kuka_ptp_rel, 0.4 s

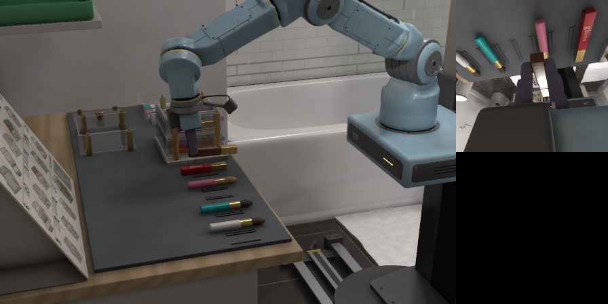R joints -23 56 -20 63 -5 83 -20, 680 161 116, -10 0 -99, -1 -100 0, 16. Torso joints 505. Base. Camera 967 1447 665, -25 -89 -39, -96 28 -1

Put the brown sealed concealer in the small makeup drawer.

PTP_REL {A1 3.96, A2 -7.98, A3 -2.41, A4 7.61, A5 1.24, A6 -4.72, A7 -6.16}
GRIP(11.3)
SET_torso({t1 -1.2})
